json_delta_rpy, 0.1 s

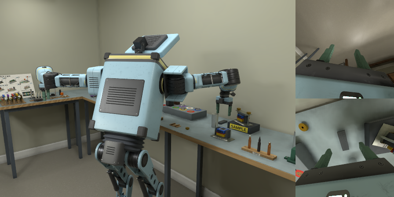R 537 -472 79, -1 0 -100, -47 -88 0, 86. L 120 814 174, 0 0 -100, -91 -41 0, 64. Base. Camera -1225 -632 541, 90 39 -20, 40 -92 -1

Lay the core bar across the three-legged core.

{"right": {"position": {"x": -0.2, "y": 0.5, "z": -1.1}}}
